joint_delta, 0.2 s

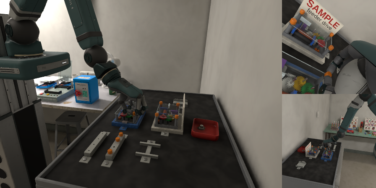R joints 16 38 124 -26 0, 568 -127 40, 12 -3 -99, 96 -27 12, 0, tips 18 35 106, 19 57 107, 7 44 63. Torso joints 788. Base. Camera 711 -655 315, -21 92 -33, 97 23 1

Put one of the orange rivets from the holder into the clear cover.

R500500500500500499t500501500i500499500m500501500 B500500500
